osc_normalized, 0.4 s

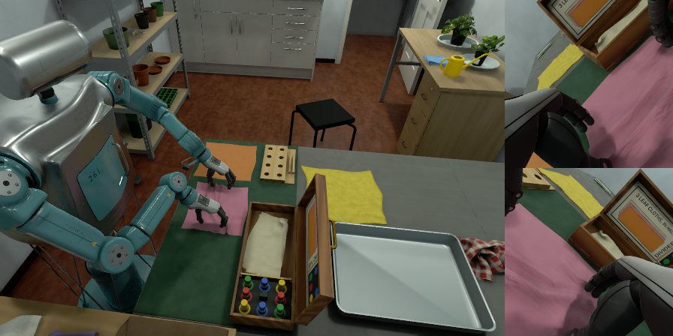R 425 74 29, 1 0 -100, 100 1 1, 61, tips 15 10 124, 21 86 126, 4 86 125. L 419 265 30, 1 0 -100, -100 0 -1, 53, tips 15 -13 124, 21 -82 126, 4 -81 126. Base. Camera 668 -634 927, -10 75 -66, 99 13 0

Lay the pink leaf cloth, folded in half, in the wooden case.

[0.055, 0.001, 0.002, 0.000, 0.000, 0.000, 0.08, 0.000, 0.013, 0.000, 0.000, -0.033, 0.000, 0.000, -0.032, 0.001, -0.026, 0.000, 0.000, 0.000, 0.000, 0.000, 0.07, 0.000, -0.017, 0.000, 0.000, 0.016, 0.000, 0.000, 0.020, 0.001, 0.000, 0.000, 0.000]
